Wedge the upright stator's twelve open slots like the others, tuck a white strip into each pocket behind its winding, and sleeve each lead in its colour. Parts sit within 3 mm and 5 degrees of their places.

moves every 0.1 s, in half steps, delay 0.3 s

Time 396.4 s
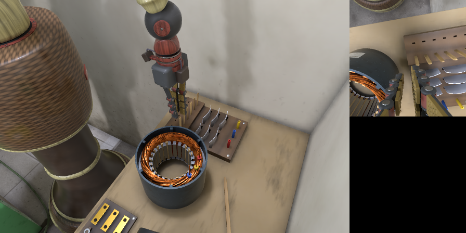C549 R497636375509599494552501586013e449469385

hold
hold
hold
R498498502
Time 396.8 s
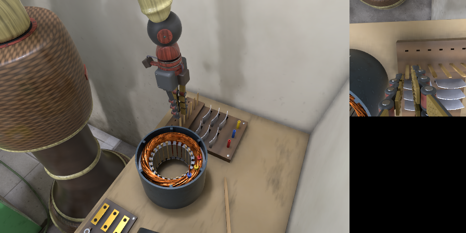C549 R498641376509599495550500587013e451473385

R498504500
R498514500
R496522500
R496526500
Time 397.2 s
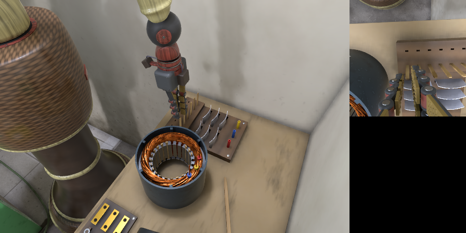C549 R498641376509599495550500587013e452473385

R498518500500500498500
R498508500
hold
R496498502
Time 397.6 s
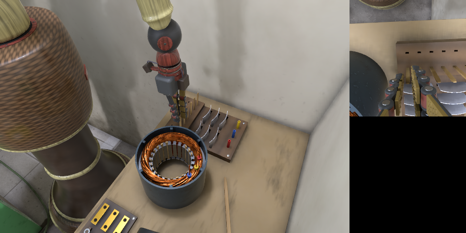C549 R498646376510599495550500587013e454477385

R496498502500500500487
hold
hold
hold
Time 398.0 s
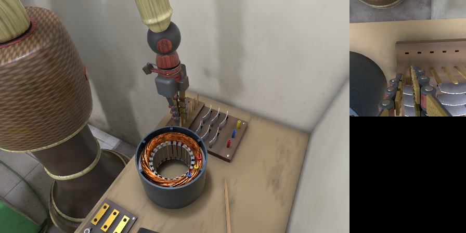C549 R497646376510599495550500587013e454478385

hold
hold
hold
hold
hold
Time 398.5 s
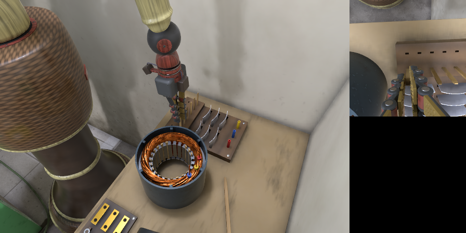C549 R497646376510599495550500587007e454478385

hold
R498486500
R498470500
R498446502
R498428500
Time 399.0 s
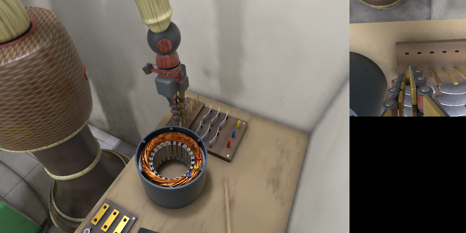C549 R497646376510599495550500587006e454477385

R498408496
R499396486
R501392468
R504400446
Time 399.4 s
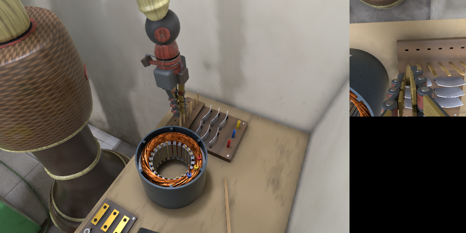C549 R497632375510599495550499587006e447466386

R507420420
R508442400
R512464386
R513480382
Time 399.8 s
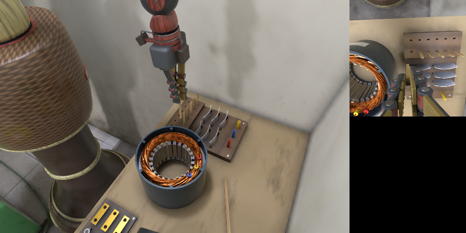C549 R498613366510599495550499587006e436454382

R511494382
R510502388
R508528406
R507554430
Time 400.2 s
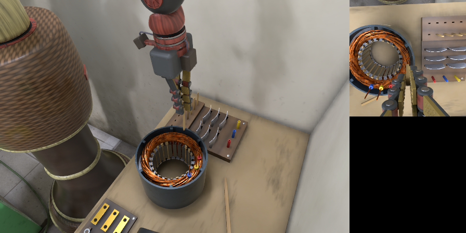C549 R501608345510599496550499587006e435454371

R501562464
R498546488
R496522502
hold
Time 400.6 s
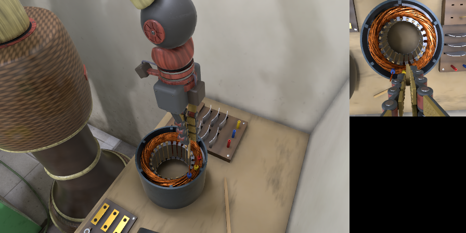C549 R503617327509599495550499587006e440462361

hold
hold
hold
hold
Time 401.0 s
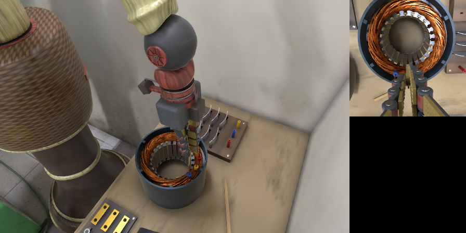C549 R503620327510599494550500587006e441464361

R500502500
R500506500
R498510502
R496512502
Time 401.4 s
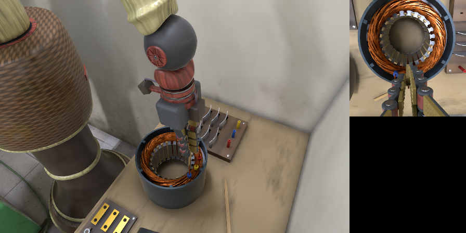C549 R503620327510599495550500587006e442464360

R494518502
R494526502
R494540504
R494550504
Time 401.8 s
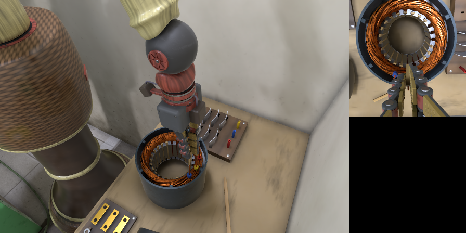C549 R503622327510599494550500587006e443466360

R494548504
R494540502
R494526502
hold
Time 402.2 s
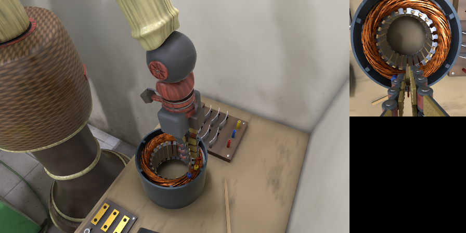C549 R503630327510599494550500587006e446471358

hold
hold
R494506504500498500510
R494504504500498500505
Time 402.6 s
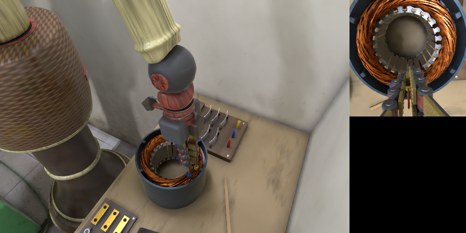C549 R503632327510599494550500587006e447473358

hold
hold
hold
hold
R496492502
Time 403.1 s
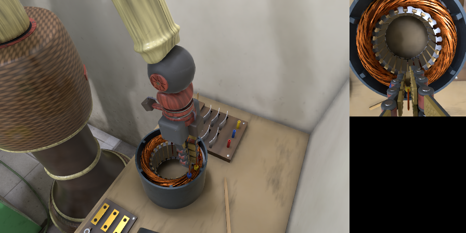C549 R503633327510599494549500587012e447474358

R498482500
R500472498
R500468498
R496474500502500502489
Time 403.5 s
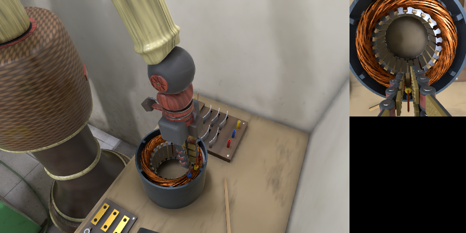C549 R503633327510599494549500587011e446473358

R492484502506500508500
R486494501508500512500
R484498501508502512500
R486498501506502510500
